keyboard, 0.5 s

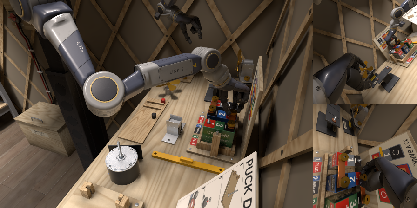R 244 442 578, 13 97 -23, 86 1 50, 18, tips 17 30 125, 24 61 125, 6 66 126, -10 42 57, -22 41 51. L 167 313 981, 36 85 -37, -59 52 61, 31, tips 15 -15 125, 15 -78 125, 6 -43 74, -10 -41 66, -22 -39 59. Base. Camera 574, -3 57 82, 100 5 0

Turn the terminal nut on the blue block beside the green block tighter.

R> s2 q35 z11 thumb -1 -6 0 index -1 8 1 middle 0 2 0 ring 0 -1 6 little 0 -1 4 L> x1
